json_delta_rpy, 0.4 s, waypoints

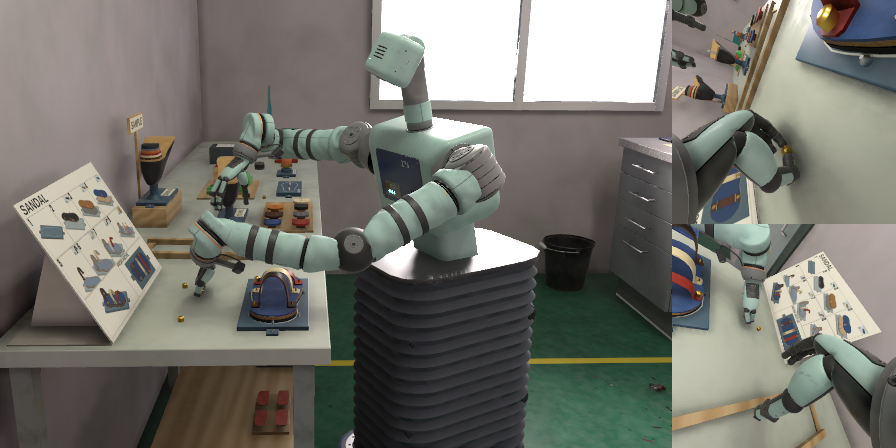R 469 -233 152, 0 0 -100, 95 30 0, 71, tips 13 -3 104, 18 81 105, 3 81 106. L 616 -58 -2, 31 -14 -94, 43 90 0, 4, tips 14 -27 90, 15 -49 90, 5 -36 61. Base. Camera 1001 1307 548, -45 -85 -27, -88 47 1

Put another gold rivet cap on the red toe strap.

{"right": {"position": {"x": 0.3, "y": 0.3, "z": 0.1}, "rotation": {"roll": -0.2, "pitch": 0.0, "yaw": 0.7}, "thumb": {"thumb_x": 0.1, "thumb_y": 1.0, "thumb_z": 0.0}, "index": {"index_x": -0.1, "index_y": -0.8, "index_z": 0.0}, "middle": {"middle_x": 0.1, "middle_y": -0.8, "middle_z": 0.0}}, "left": {"position": {"x": 0.1, "y": 0.8, "z": 14.3}, "rotation": {"roll": -0.4, "pitch": -0.2, "yaw": -0.5}, "grip": 0.01, "thumb": {"thumb_x": 0.1, "thumb_y": -0.8, "thumb_z": 0.6}, "index": {"index_x": 0.9, "index_y": 1.7, "index_z": 0.7}, "middle": {"middle_x": 0.0, "middle_y": 0.0, "middle_z": -3.3}}, "base": {"forward": 0.1, "left": 0.3, "turn_left": 0.0}}
